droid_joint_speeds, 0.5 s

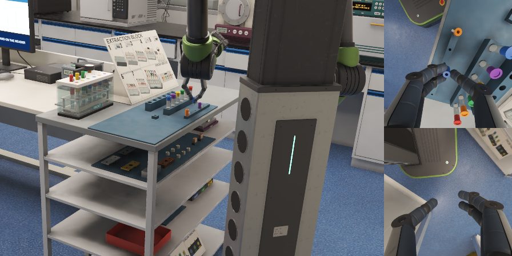R joints 1 -26 85 -1 -99 -1, 152 -224 713, 0 0 -100, 100 0 0, 39, tips 0 -29 145, 12 28 147, -12 28 147. L joints -30 14 86 -40 -98 -94, 519 44 938, 0 0 -100, 47 88 0, 4, tips 0 12 146, 12 -10 147, -12 -10 147. Torso joints 758. Base. Camera -1176 649 1435, 89 -32 -33, -31 -95 7

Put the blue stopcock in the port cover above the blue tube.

[0.00, 0.00, 0.00, 0.00, 0.00, 0.00, 0.69, 0.000, 0.000, 0.000, 0.000, 0.000, 0.000, 0.000, 0.000, 0.000, 0.38, -0.05, 0.37, -0.05, 0.00, -0.49, 0.99, 0.000, 0.000, 0.000, 0.000, 0.000, 0.000, 0.000, 0.000, 0.000, 0.000, 0.000, 0.000, 0.000]
